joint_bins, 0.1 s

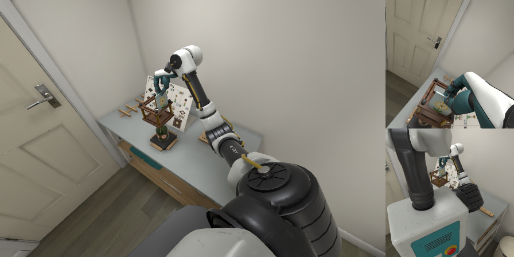R joints 45 31 99 51 -94 1, 582 -317 1119, 12 22 -97, 94 28 18, 0, tips 16 41 123, 24 53 125, 6 53 125, -10 43 56, -22 42 51. Torso joints 375. Base. Head -41 46. Camera 63 -58 1476, 51 -46 -73, -66 -75 1

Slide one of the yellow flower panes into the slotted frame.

125 128 128 128 131 127 0 128 128 128 128 128 128 128 128 128 128 128 128 128 128 128 128 128 128 128 128 128
